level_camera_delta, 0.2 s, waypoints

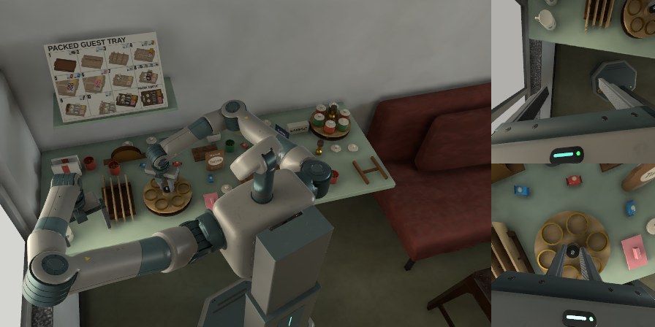R -284 1490 1158, 2 98 18, 98 2 -22, 33. L -482 1268 785, 0 100 0, 84 0 54, 128. Base. Camera 1558, 3 75 66, 100 -4 0

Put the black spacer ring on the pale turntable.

R502503497500500499490 L501500500500500500500 B500500500
